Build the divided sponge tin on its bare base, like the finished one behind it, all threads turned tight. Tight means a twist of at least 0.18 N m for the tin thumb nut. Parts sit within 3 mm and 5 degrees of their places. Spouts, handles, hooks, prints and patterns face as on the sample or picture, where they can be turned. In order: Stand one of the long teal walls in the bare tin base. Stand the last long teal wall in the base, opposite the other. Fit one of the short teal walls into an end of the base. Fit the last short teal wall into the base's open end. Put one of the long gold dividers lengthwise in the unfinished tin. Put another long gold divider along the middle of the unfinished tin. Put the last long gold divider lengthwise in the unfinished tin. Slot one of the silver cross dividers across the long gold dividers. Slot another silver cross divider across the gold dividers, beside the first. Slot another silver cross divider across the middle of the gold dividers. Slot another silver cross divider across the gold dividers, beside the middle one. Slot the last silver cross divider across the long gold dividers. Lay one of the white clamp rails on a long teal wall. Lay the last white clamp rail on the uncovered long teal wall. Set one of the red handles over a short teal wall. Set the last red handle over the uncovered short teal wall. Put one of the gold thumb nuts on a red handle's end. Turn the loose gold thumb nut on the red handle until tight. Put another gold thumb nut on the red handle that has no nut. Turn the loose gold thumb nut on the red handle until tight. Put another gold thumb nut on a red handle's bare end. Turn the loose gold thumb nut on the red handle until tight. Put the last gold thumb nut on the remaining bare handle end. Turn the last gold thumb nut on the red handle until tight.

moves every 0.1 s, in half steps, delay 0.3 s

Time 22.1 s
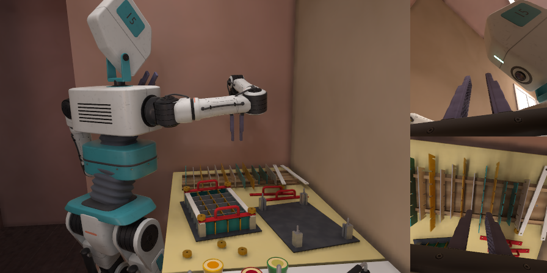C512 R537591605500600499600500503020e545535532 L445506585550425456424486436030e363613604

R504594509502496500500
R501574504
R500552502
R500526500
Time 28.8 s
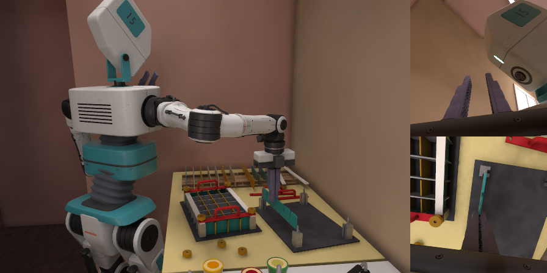C512 R557617498500600500597500523002e500540450 L445506585550426456424486436030e363613604

R500510500
R500510500
R500510500
R500510500
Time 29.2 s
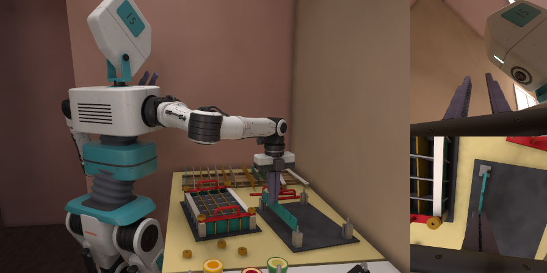C512 R557619498500600500597500523002e501540450 L445506585550426456424486437030e363613604

R500510500
R500512500
R500512500
R500510500
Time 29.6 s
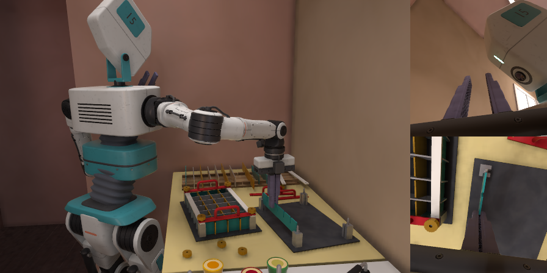C512 R557622498500600500597500523002e501540450 L445506585550426456424486436030e363613604

R500510500
R500510500
R500510500
R500510500e500506500
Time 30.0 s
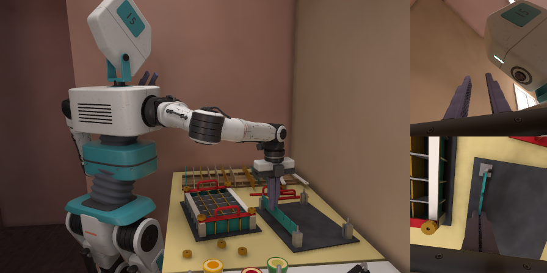C512 R557624498500600500597500523002e501541450 L445506585550426456424486436030e363613604

R500512500e500508500
R500512500
R500510500
hold
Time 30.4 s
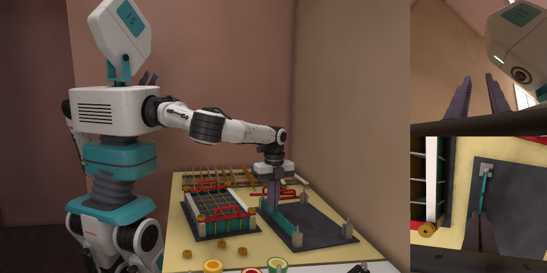C512 R557627498500600500597500523002e502542450 L445506585550426456424486437030e363613605

hold
hold
R498502502500502500500
R495502505500506500500
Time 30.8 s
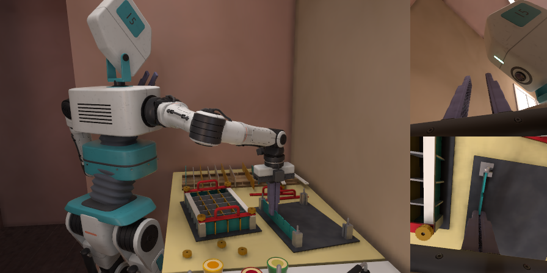C512 R557628498500600500597500523002e502542450 L445506585550425456424486436030e363613605

R492502509500512500500
R489500512500516502500
R489500512500518502500
R491500513500518500500
R492502511500516500500
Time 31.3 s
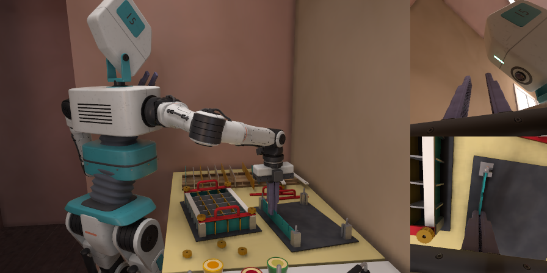C512 R556628500500600500598500518002e502542451 L445506585550425456424486436030e363613605

R494502507500512500500
hold
hold
hold
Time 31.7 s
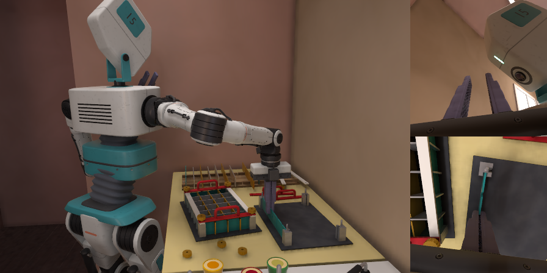C512 R554628502500600500600500508002e503541451 L445506585550425456424486437030e363613605

R498502500500504500518
hold
hold
hold
hold
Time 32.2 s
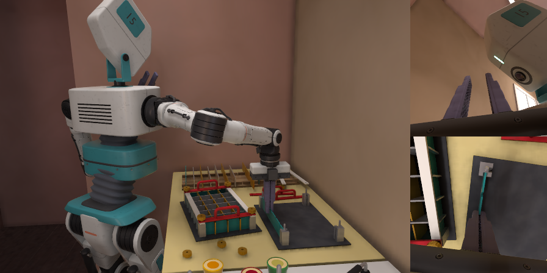C512 R554628502500600500600500506002e503541451 L445506585550425456424486437030e363613605

hold
R502488500e498504500
R502470500e493506496
R494452511
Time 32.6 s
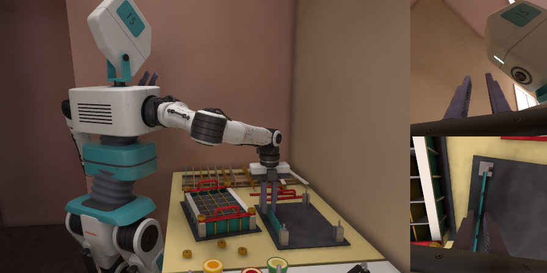C512 R554628502500600500600500505020e503541451 L445506585550426456424486437030e363613605

R483442531
R473446554
R461460574e531500517
R452476586e542504523
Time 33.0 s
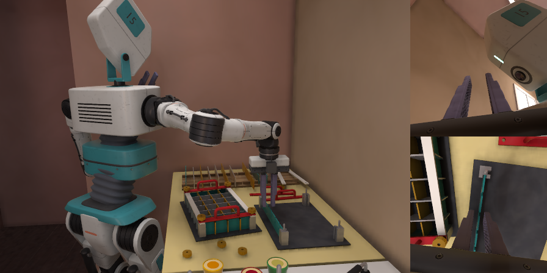C512 R552619505500600500600500505020e502541450 L445506585550425456424486436030e363613604

R449486590e551504531
R447492589
R445496589
R443498589
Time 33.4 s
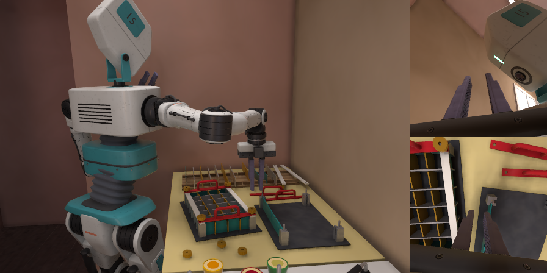C512 R543612523501600499600499505020e511541455 L445506585550425456424486437030e363613604

R444498587
R442500586
R440500586
R438500583
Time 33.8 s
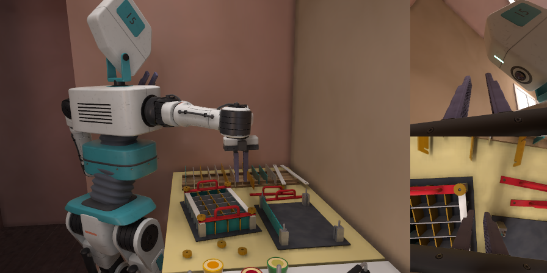C512 R530612542501600499600499505020e526540468 L445506585550425456424486436030e363612604

R436500583
R434500583
R435500581502498502500e539496622
R433500580e526490624 Le499500496
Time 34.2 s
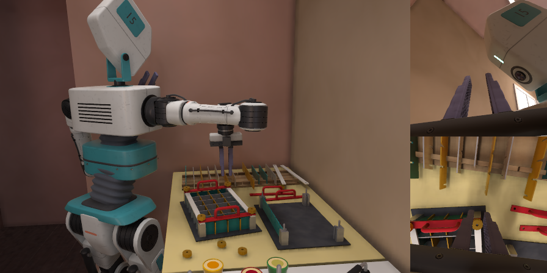C512 R517612561501600499600499505020e540540490 L445506585550425456424486436030e363612604

R433500580502500500500
R430502576
R428502575
R428504575e478498618
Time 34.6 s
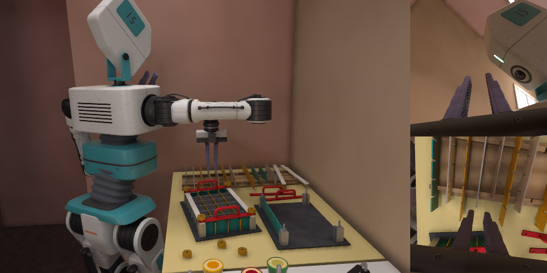C512 R502612578500600499600500506020e546538518 L445506585550425456424486436030e363612603

R428506573
R429510569
R432516564
R447524549
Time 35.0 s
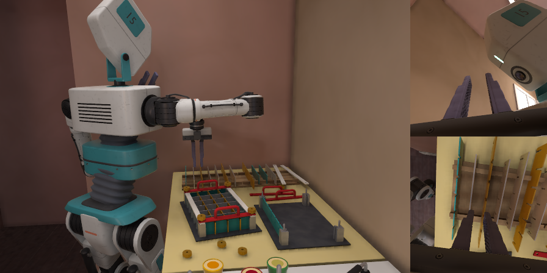C512 R486613594501600499600499506020e542539545 L445506585550425456424486437030e363613604

R470530529
R487526512
hold
R500502500
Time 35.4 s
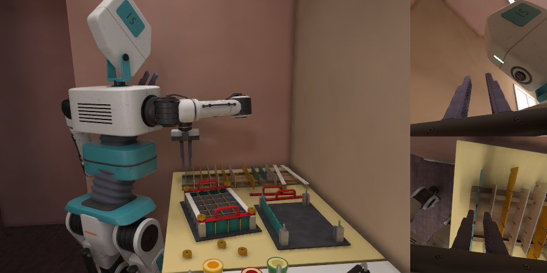C512 R475618605500600499600500506020e535542561 L445506585550425456424486437030e363613604

hold
hold
R500510502
R500522502502498500500
R500530500
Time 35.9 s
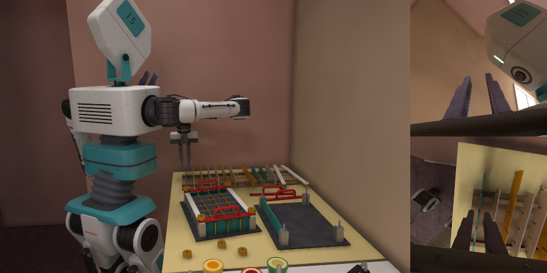C512 R475619605500600500600500506020e534543561 L445506585550425456424486436030e363613604

R500532498
R500526500
R500516502
R500508500
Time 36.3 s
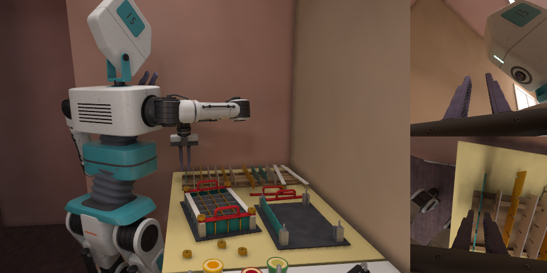C512 R475624606500600501600500507020e534546561 L445506585550426456424486436030e363613604

hold
R500500500
R502500500500500500480
hold
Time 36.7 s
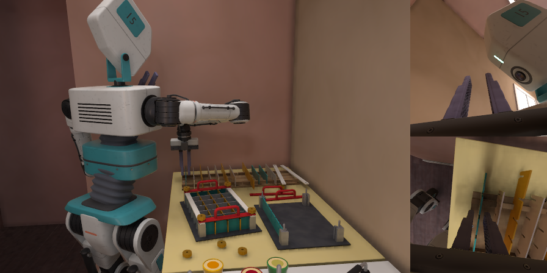C512 R474627606500600501600500507020e534547561 L445506585550426456424486436030e363613604

R500500500
hold
hold
hold
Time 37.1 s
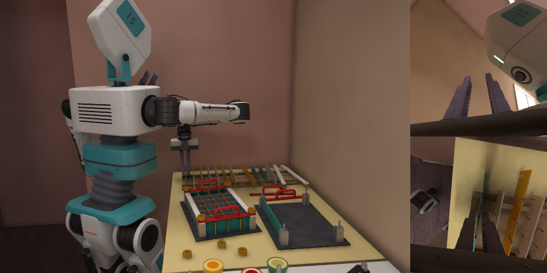C512 R475627606500600501600500507002e534547561 L445506585550426456424486436030e363613604

R500478500
R500452500e504468499
R505428497
R515414489
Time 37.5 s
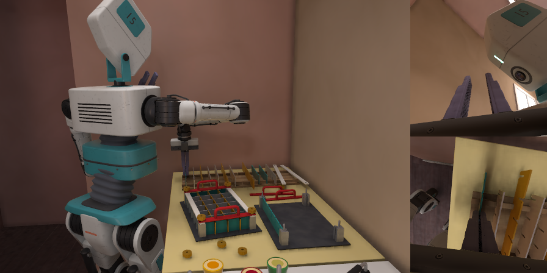C512 R475626606500600501600500507002e534547561 L445506585550426456424486437030e363613604

R537420469
R561438449
R578460436
R583476431
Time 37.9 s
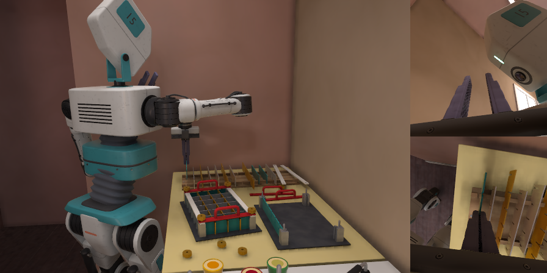C512 R478609603500600501600500507002e538537556 L445506585550425456424486437030e363613604

R584486429
R585492432
R586496430e502502378
R584500429e492500378
